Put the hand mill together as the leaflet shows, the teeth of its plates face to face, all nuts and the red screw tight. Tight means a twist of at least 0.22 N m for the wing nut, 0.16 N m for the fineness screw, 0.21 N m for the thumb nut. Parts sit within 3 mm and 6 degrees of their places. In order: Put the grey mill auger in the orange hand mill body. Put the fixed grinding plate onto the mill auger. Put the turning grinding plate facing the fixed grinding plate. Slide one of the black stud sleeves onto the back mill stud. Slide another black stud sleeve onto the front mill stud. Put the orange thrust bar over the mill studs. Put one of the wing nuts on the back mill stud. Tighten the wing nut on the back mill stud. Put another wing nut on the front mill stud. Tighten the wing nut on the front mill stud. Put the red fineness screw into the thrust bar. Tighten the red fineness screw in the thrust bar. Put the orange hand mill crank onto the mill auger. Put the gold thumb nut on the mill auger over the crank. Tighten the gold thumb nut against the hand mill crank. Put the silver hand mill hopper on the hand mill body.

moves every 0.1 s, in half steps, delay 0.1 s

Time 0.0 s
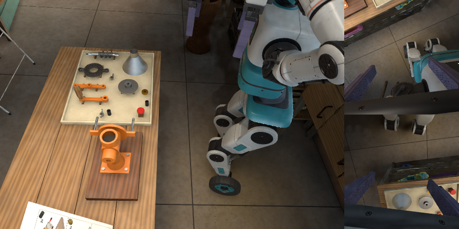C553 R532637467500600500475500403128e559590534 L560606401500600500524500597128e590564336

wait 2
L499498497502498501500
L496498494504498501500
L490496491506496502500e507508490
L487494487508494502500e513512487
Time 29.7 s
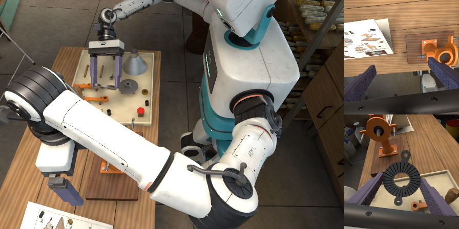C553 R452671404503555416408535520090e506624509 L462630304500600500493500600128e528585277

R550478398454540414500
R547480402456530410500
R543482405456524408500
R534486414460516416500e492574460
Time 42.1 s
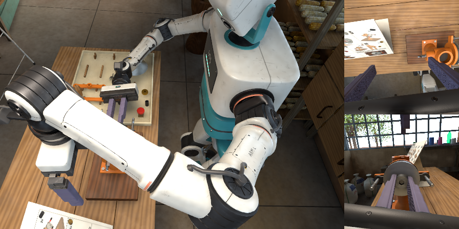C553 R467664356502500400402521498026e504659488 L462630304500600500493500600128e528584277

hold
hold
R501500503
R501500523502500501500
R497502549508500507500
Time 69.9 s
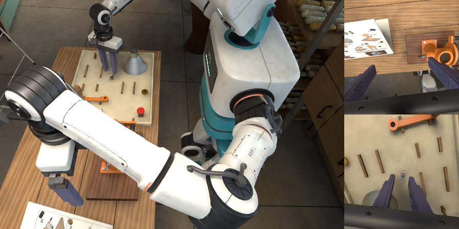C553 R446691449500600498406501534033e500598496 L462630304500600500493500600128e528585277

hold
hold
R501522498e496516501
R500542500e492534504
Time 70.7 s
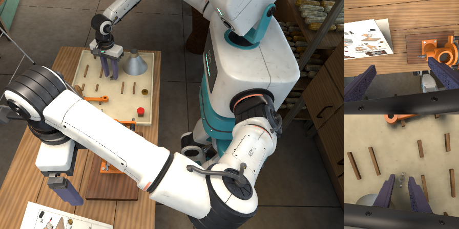C553 R446700450500600500406500533033e498604496 L462630304500600500493500600128e528585277

R500510500
hold
hold
R500500500500500500467
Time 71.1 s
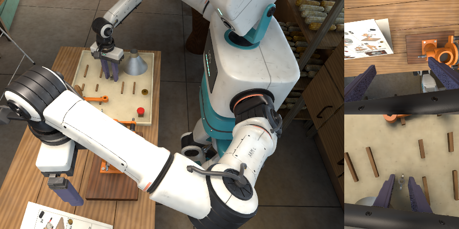C553 R446703450500600500406500533033e497606496 L462630304500600500493500600128e528585276

hold
hold
hold
hold
hold
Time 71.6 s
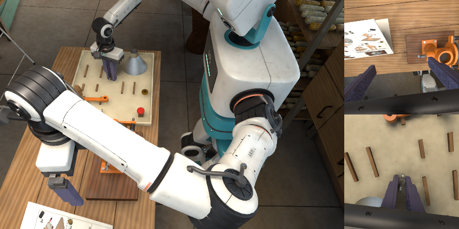C553 R446703450500600500406500533016e497606496 L462630304500600500493500600128e528585276

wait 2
R501474498498496499500
R500448494492492499500
R500430473474476502500
R505426447459460504500
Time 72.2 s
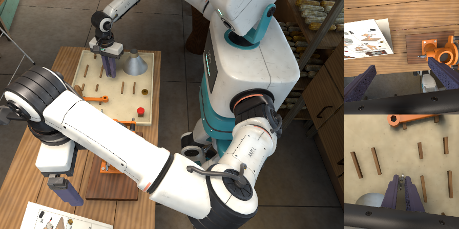C553 R446695448500600495404501528016e499604497 L462630304500600500493500600128e528585277

R506434428451452509500
R508448416448450513500
R509456408448450519500
R508462404446454523500
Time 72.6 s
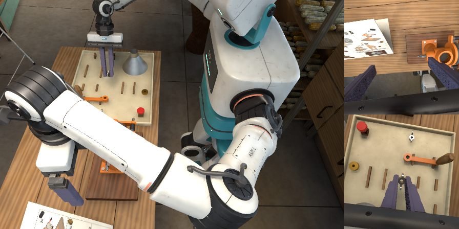C553 R447682432501591459400497491016e504607505 L462630304500600500493500600128e528585276

R507466399447456527500e503548509
R507468399445460533500e499554504
R508470397446464537500e498562499 Le500502500
R510472398445468539500e496572492
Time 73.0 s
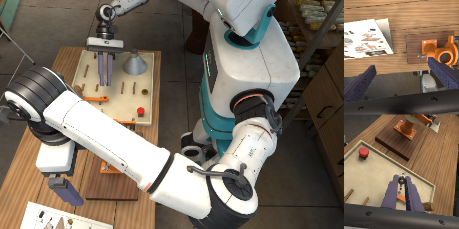C553 R449674410501568427412466467016e505618507 L462630304500600500493500600128e528585277

R510472398446470544500
R507474399445476545500
R507476399445480547500
R508478404447486548500
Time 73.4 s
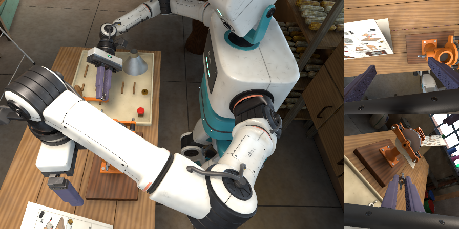C553 R451668387502534406437428472016e504635504 L462630304500600500493500600128e528585277

R507482414451492547500
R505488426457496541500
R501494456476500524500
R502498486491502508500
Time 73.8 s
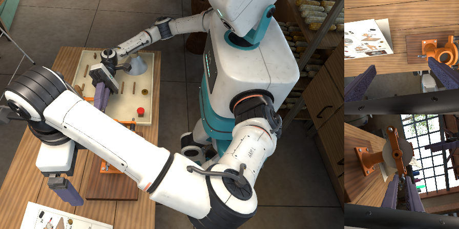C553 R452665369503501400464407498016e504658490 L462630304500600500493500600128e528585277

R502500501499500502500
hold
hold
R500500494
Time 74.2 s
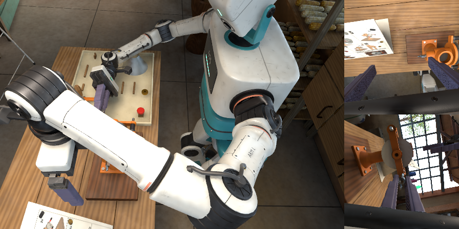C553 R452664369502500400466406500016e505661488 L462630304500600500493500600128e528585277

R499500489499500502500
R500502487
R500502487
R500500485
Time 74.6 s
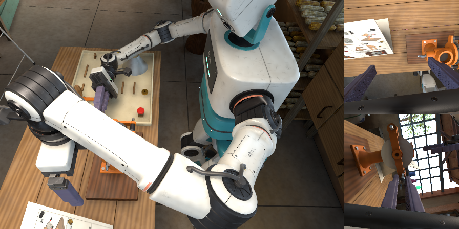C553 R452665367502499400467406500016e505661487 L462630304500600500493500600128e528585277

R502500482
R500500481
R500500485
hold
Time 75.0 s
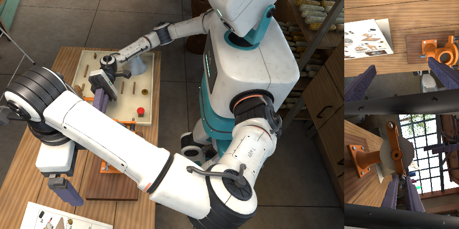C553 R452664364502500400467406500016e503662484 L462630304500600500493500600128e528585277

hold
R501502496
hold
R501502496501500492500
R501502496501500456500
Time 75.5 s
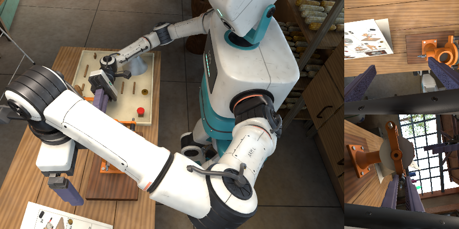C553 R452664363502500400466406500016e503662484 L462630304500600500493500600128e528585277

R501502496503500419500
R501502496503500400500
R501502496502500396500e486470506
R501502496502498396500
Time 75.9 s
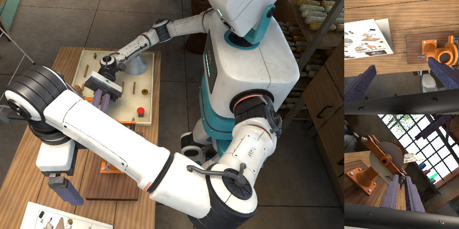C553 R452664363502499400419442499016e502659485 L462630304500600500493500600128e528585277

R501502496502498396500
R501502496504500396500
R501500496504500396500
R501500496502500396500e484464503
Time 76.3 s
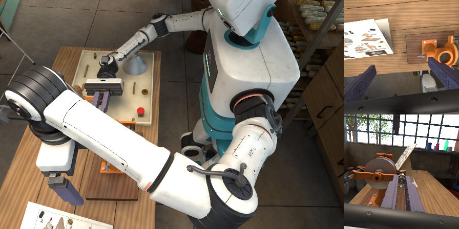C553 R452664363502499400401516498016e499652487 L462630304500600500493500600128e528585277

R501500496503500394500
R501500496505498394500
R501500496504498396500
R501500496502500396500
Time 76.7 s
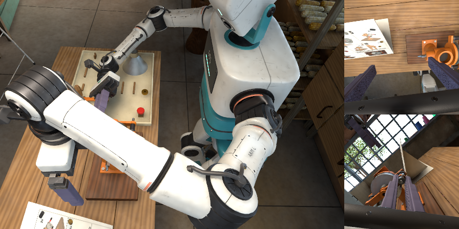C553 R452664363502500400442581499016e496645487 L462630304500600500493500600128e528585277

R501500496502500396500
R501500496504500396500e485464493
R501500496504498396500
R501500496502498396500
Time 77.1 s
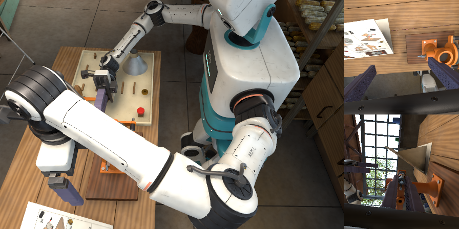C553 R452664363501500400516599500016e494639487 L462630304500600500493500600128e528585277

R501500496502500396500
R499502496504500396500e486464485
R499502496504500396500
R499502496504500396500
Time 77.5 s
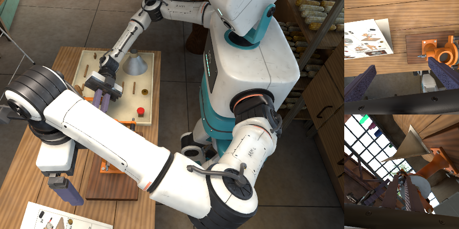C553 R452664363502500400581559501016e492632485 L462630304500600500493500600128e528585277

R499502496502498396500
R499502496503500394500
R501502496505500394500e491464482
R501502496504498396500
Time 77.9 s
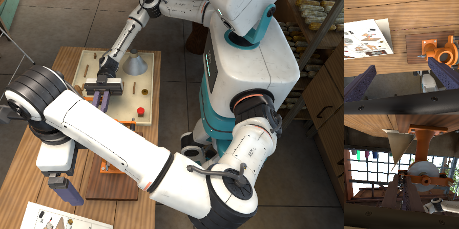C553 R452664363502500400599484502016e490627483 L462630304500600500493500600128e528585277

R501502496504498396500
R499502496504500396500e495486488
R501502496502500396500
R501502496502500396500e497502495
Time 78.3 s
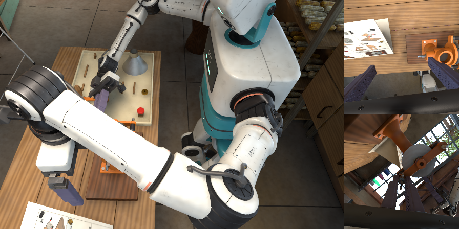C553 R452664363502500400559419501016e489622479 L462629304500600500493500600128e528584276

R501502496502498396500e499506497
R501502496502498396500 Le501496503
R501502496502500396500e494488486
R501502496502500396500
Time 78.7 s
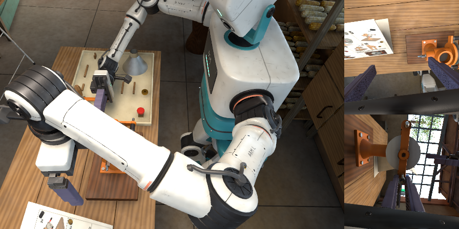C553 R452664363502500400485401500016e488621478 L462629304500600500493500600128e528585277

R501502496502498402500
R501502496503498438500
hold
R501502496501500496500
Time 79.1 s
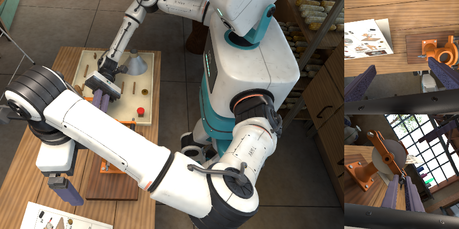C553 R452664363503500400434425499016e487618476 L462630304500600500493500600128e528584277

hold
R501502496501500498531
hold
R501502496500500500500
hold
